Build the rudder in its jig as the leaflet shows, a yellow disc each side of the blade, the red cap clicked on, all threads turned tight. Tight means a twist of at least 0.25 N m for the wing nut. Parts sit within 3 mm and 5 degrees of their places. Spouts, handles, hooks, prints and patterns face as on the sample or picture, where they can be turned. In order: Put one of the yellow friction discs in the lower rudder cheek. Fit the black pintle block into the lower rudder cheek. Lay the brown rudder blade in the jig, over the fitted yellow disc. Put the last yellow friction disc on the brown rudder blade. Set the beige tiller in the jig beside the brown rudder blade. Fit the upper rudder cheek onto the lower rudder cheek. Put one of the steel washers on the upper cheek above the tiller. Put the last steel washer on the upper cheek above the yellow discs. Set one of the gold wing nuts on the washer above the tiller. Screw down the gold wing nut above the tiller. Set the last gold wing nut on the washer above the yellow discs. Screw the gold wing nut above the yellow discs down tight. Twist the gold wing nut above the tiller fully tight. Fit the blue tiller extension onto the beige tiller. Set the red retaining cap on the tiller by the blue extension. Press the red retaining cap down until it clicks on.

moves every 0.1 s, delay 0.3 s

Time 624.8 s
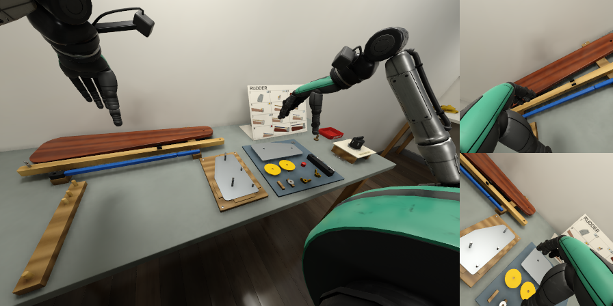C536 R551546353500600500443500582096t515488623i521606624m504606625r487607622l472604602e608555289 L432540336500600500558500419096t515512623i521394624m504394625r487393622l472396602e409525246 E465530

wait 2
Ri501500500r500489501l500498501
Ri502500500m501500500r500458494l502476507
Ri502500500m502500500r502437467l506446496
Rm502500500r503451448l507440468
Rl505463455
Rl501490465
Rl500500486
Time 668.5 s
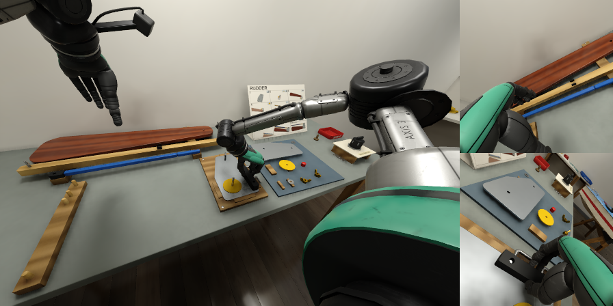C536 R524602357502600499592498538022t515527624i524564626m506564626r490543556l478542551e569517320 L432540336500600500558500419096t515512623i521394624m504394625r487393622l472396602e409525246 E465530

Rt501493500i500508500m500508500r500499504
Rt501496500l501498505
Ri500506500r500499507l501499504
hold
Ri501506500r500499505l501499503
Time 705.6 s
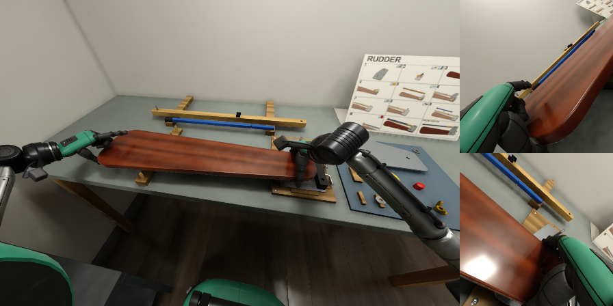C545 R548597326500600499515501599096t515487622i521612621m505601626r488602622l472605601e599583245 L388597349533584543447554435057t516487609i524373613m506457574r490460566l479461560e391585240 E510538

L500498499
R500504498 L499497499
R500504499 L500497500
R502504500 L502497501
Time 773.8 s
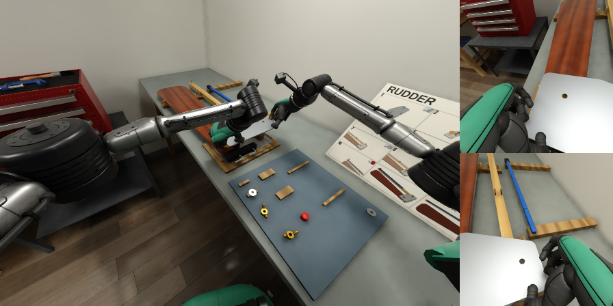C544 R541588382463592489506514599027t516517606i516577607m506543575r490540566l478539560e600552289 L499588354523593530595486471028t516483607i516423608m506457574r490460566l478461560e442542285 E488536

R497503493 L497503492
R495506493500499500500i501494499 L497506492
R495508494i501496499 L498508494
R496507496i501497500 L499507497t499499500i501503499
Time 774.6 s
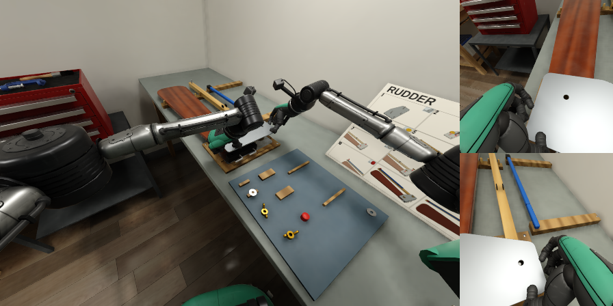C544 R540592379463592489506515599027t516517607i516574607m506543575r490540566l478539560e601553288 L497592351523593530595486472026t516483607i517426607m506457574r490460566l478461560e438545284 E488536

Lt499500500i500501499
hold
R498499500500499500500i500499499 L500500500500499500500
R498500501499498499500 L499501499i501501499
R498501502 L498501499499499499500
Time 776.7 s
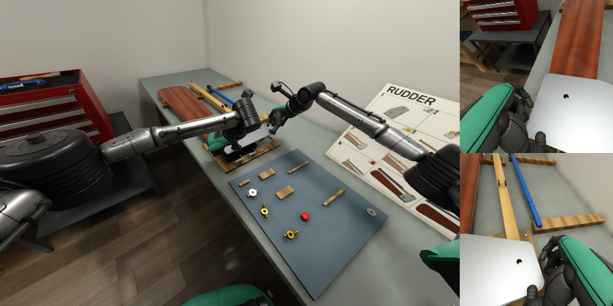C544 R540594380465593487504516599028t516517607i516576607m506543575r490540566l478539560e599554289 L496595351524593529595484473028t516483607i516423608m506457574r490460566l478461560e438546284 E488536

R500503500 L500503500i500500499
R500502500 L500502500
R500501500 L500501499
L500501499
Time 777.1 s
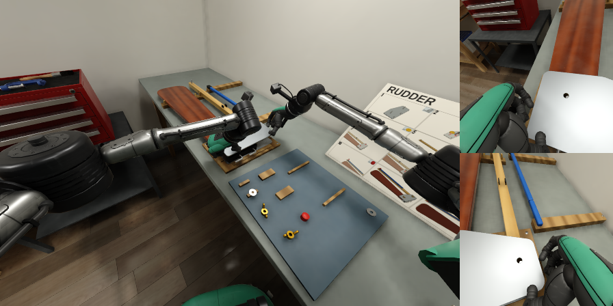C544 R540596380465593486504516599028t516517607i516576607m506543575r490540566l478539560e599554289 L496596350524593529595484473028t516483607i516424608m506457574r490460566l478461560e438547284 E488536

hold
hold
Li500500501
hold
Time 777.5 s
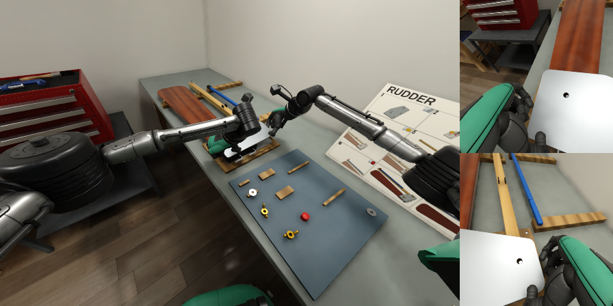C544 R540596380465593486504516599028t516517607i516576607m506543575r490540566l478539560e599554289 L496597350524593529595484473028t516483607i516424607m506457574r490460566l478461560e438548284 E488536

hold
hold
R501496500498500499500 L499495499499500499500
R502491501497500498500 L497489499497500498500
R503484501496500497500 L495483498496501497500
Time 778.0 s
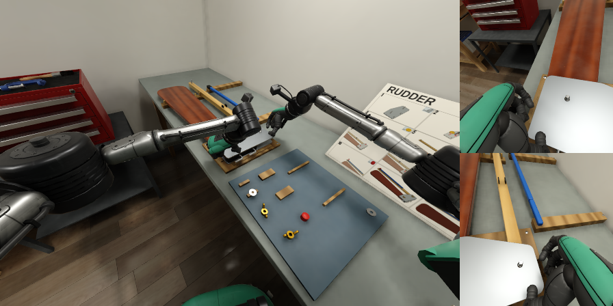C544 R540596380465593486504516599028t516517607i516577607m506543575r490540566l478539560e599554289 L496597350524593529595484473028t516483607i516424608m506457574r490460566l478461560e438548284 E488536

R504480502495500497500 L495480497495501497500
R503483502496500497500 L496482497495501497500e494490500
R502488501497500498500 L497488498496501498500
R501494500498500499500 L498494499
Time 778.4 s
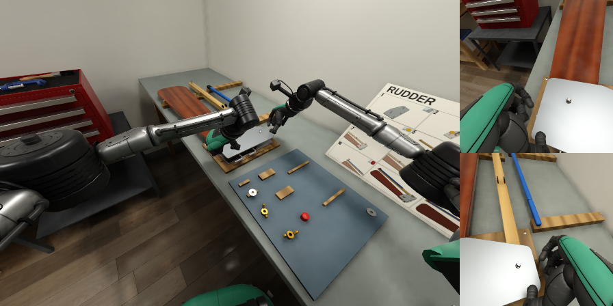C544 R541593381468593483505520598028t516517607i516577607m506543575r490540566l478539560e598553291 L495593350527593525594480473028t516483607i516424608m506457574r490460566l478461560e436546284 E488536

R501498500
hold
hold
R504500494501497499500t500503500i500498501 L495498498500502500500
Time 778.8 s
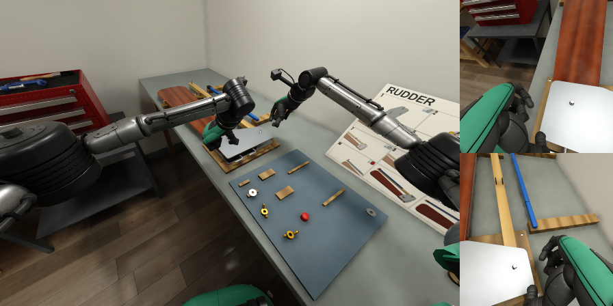C544 R542587381471593478505524597028t516517607i516577607m506543575r490540566l478539560e595551293 L494588349530593520593476473028t516483607i516424608m506457574r490460566l478461560e434544284 E488536

R509500487501494498500t500505500i500495501 L487497496499505501500
R516500478502489498500i500495500 L476495493499509503500
R522500470503483498500t501504499i501496498m500500499r500500499l501500499 L467493490498513504500
R527500462504480497500t500499500i500499500r500501500l501500500 L459492487498516504500e456493487
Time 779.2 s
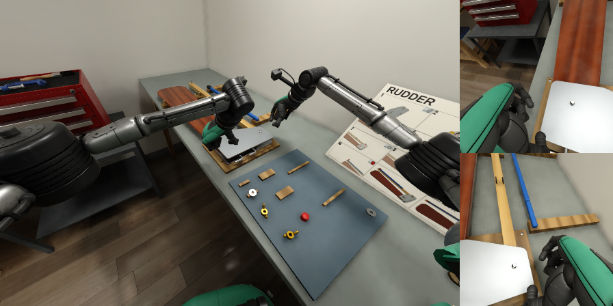C544 R543587380472593478504524597027t516517607i516576607m506543575r490540566l478539560e596551292 L493587348530593520593476472028t516483607i516424608m506457574r490460566l478461560e433543284 E488536

R530501458505478497500t500499500i500497500 L454491486498517505500e452491482
R532501456505477497500t500505499i501492498m500500498r500501498l500501498 L452491485498518506500e454492478
R532501456505477497500t500501500i500501500m500500501r499500500l500501500 L453491485498519506500e456493474
R532500457505477498500m500500501r500499501 L453491486499518506500e458493470
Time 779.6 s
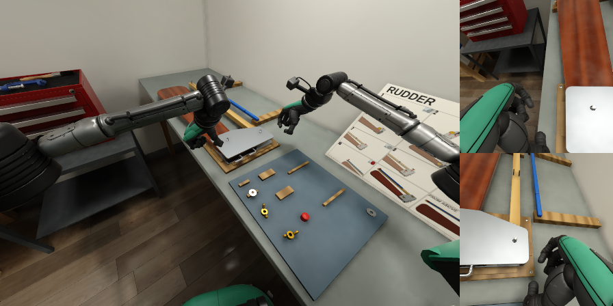C544 R550588370479595477486520597020t517522606i517571607m506544574r490540566l479539559e608549282 L482585345528595513589479459028t516483607i516424608m506457574r490460566l478461560e418542280 E488536

R532501457505477498500l500500501 L453491486499518506500
R533501456505477499500 L453491485500518506500
R533502456505477500500e509470457 L453492485500518506500
R533501456505477500500e505474457 L453491485500518506500
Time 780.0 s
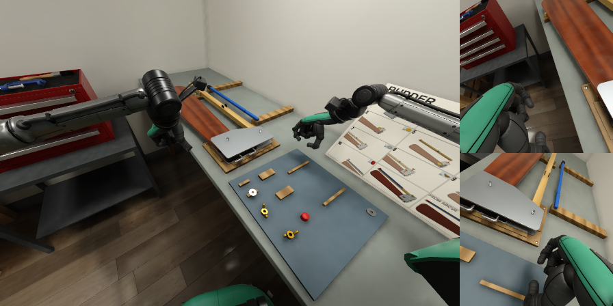C544 R566589349492598481452513586018t516523606i517570607m506543574r490540566l479540559e621540263 L459581337521598503574486434028t516483607i516424608m506457574r490460566l478461560e398539268 E488536

R533501456505477500500 L453490485501518506500
R534501456505477501500 L453490485502518506500
R534502456505477501500 L454492485501517506500
R533503457505478502500 L458493486501515505500
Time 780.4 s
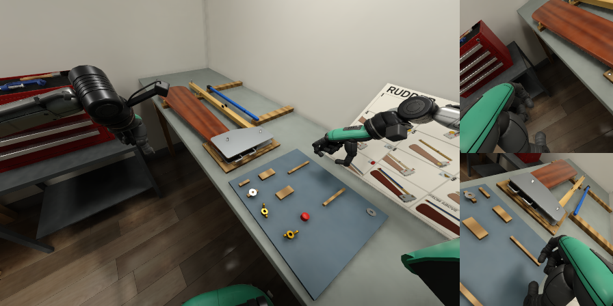C544 R579590333498599487428508569020t516522606i517571607m506543574r490540566l479540560e625527244 L440578332514599499557491418028t516483607i516424608m506457574r490460566l478461560e383537251 E488536

R531505459504479502500 L464493488502514505500
R527509465503483502500 L474495492502510503500
R521513474502487502500 L483497495501506502500
R513515485501492501500 L491499498500503501500
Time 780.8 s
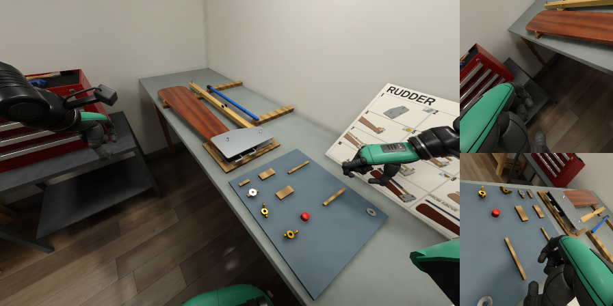C544 R595591312500600497407501538020t516522606i517572607m506543574r490540566l479540560e624520228 L418574324504600499532498405028t516483607i516424608m506457574r490460566l478461560e374537232 E488536

R506513494500496500500
R502507498
hold
hold
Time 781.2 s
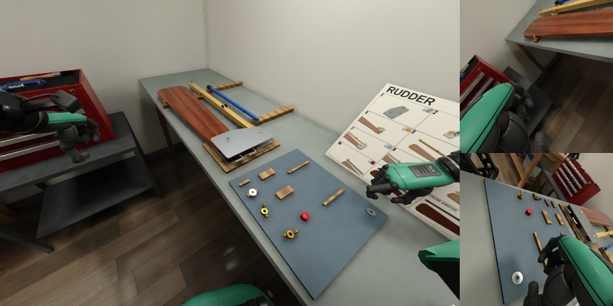C544 R604596301498600501402497519020t516522606i517572607m506543574r490540566l479540560e623521222 L409572321500600500521500402028t516483607i516424608m506457574r490460566l478461560e372536223 E488536

hold
hold
E491500
E467500
E435500
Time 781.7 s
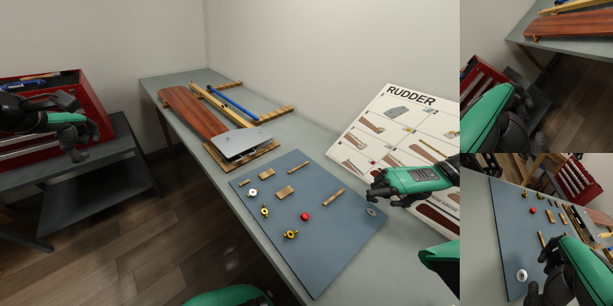C544 R605598300498600501402498518020t516522606i517572607m506543574r490540567l479540560e624521222 L409572321500600500521500402028t516483607i516424608m506457574r490460566l478461560e373536223 E488536

E407500
E394499
E402499
E430499
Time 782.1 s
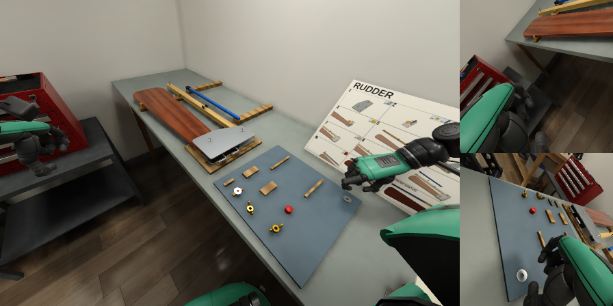C543 R591598317498600500400498501020t516522606i517572607m506543574r490540567l479540560e622521242 L394572305500600500537500407028t516483607i516424608m506457574r490460566l478461560e375536203 E478536

hold
hold
hold
hold
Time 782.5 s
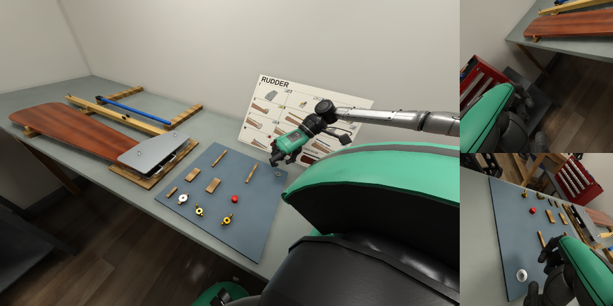C542 R550599345498600500407498463020t516522606i517572607m506543574r490540567l479540560e607522288 L372573260500600500569500428028t516483607i516424608m506457574r490460566l478461560e393537157 E456536

hold
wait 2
R501504499
R501508499
R500513499
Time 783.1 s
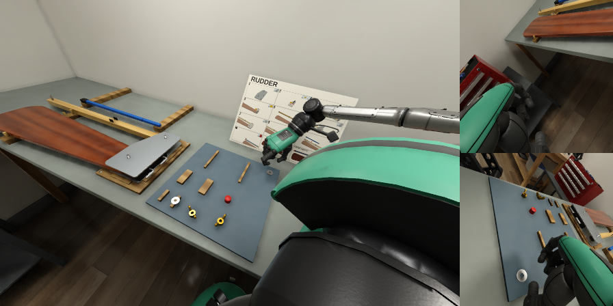C541 R546599346498600500408498460020t516522606i517572607m506543574r490540567l479540560e605522291 L371573256500600500572500430028t516483607i516424608m506457574r490460566l478461560e395537154 E454536

R500517499
R500518498
R500516499
R500511500
